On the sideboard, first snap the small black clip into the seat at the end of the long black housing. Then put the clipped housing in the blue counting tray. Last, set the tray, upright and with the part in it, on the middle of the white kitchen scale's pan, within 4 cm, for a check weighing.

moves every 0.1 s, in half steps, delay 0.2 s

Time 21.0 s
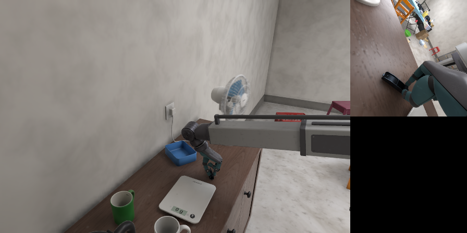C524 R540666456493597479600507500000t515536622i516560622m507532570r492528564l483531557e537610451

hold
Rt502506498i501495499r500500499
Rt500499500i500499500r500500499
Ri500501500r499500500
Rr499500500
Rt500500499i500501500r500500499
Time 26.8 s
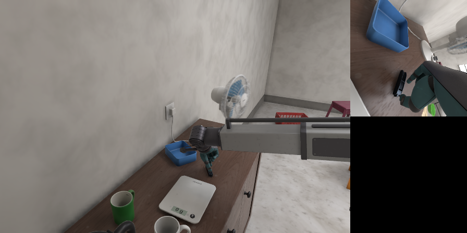C524 R538662463531594485514511598016t515523622i515572623m506537587r491531579l482532570e545606432

R502500500504444494500
R502500502506444494500
R502500502506446494500
R502500502506446496500
R502500502508444496500
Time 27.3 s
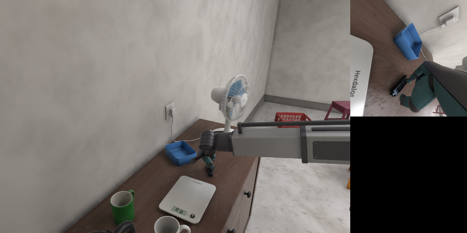C524 R539662464540591508463508593016t515523622i515572623m506537587r491531579l482532570e554607425

R504500502508444498500
R504500502508444498500
R506500502508444498500
R506500502508444500500
R506500504508444502500
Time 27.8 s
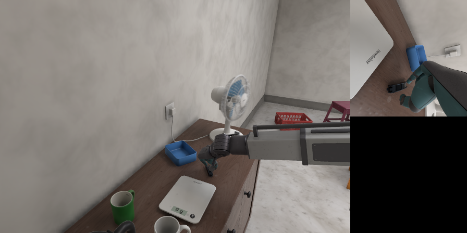C524 R539661465533588535422505562016t515523622i515572623m506537587r491531579l482532570e568608422

R506502504508444502500
R506502504508444502500
R506500504506444504500
R506500506506448504500
R504500506504468504500
